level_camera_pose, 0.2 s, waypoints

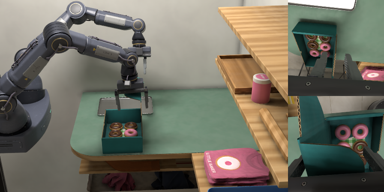R -67 801 1545, 6 100 0, -100 6 -3, 110. L -37 755 1820, 1 90 -43, 100 0 3, 35. Base. Camera 1000, -1 44 90, 100 2 0
R483700636506600500400506497110 L491689705501590457600500503035 B500500500

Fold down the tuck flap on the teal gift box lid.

R482702636507600500400507497109 L490688705501590457600500503035
